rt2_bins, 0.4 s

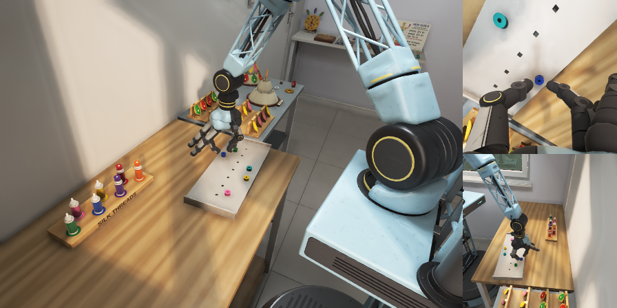R 638 -152 57, 1 2 -100, 60 80 2, 26, tips 0 -26 176, 30 125 157, 0 23 178, -30 123 159. Camera 94 637 713, 44 -69 -58, -81 -58 6

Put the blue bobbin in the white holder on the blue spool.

0 128 128 118 128 128 128 212 128 128 128 128 128 128 128 128 128 128 128 128
